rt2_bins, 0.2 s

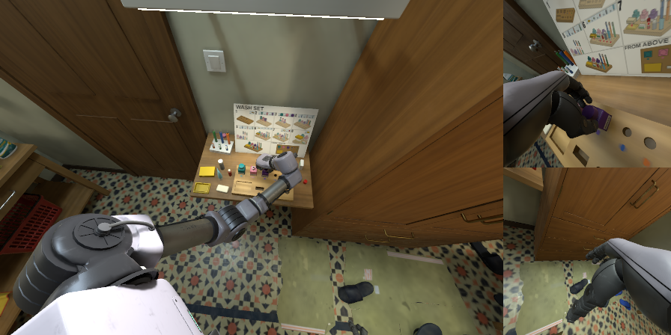R 270 -330 84, 0 0 -100, 100 0 0, 96, tips 15 -12 123, 26 105 124, 5 106 125, -16 106 122, -40 102 103. L 568 304 99, 0 0 -100, -2 -100 0, 34, tips 15 -22 124, 23 -72 125, 5 -71 125, -11 -40 66, -27 -38 59. Base. Head 45 60. Camera 207 47 856, 35 36 -87, 71 -70 0

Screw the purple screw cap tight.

0 128 128 128 128 128 128 0 128 128 128 128 128 128 128 128 128 128 128 128 128 128 128 127 128 128 127 127 149 164 128 128 128 128 128 128 128 128 128 128 128 128 128 128 128 128 128 128 128 128
